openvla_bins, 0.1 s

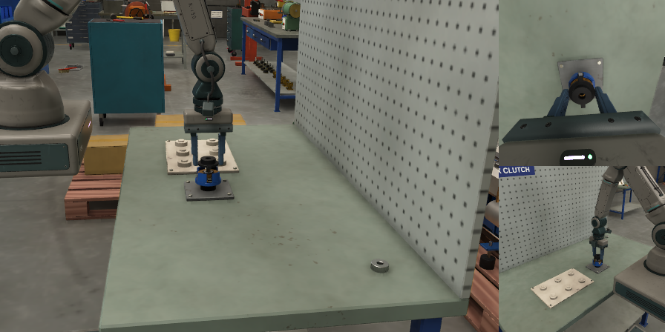R -99 -15 1307, -2 95 33, -99 3 -16, 50. Base. Camera 498, 2 -95 -33

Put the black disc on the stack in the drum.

128 130 129 128 128 128 93 128 128 128
